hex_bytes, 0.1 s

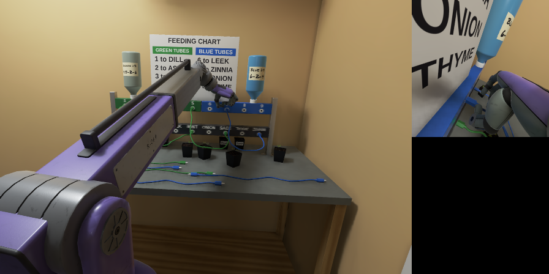R 107 154 1035, 17 93 33, 98 -17 -4, 8, tips 18 28 104, 18 68 105, 7 34 83, -9 31 78, -18 32 69. Base. Camera 402, 1 28 96, 100 -3 0

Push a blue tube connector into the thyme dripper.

77B8907A97DA7F2895E958008008008008008007FA806815800800800800800800800800800
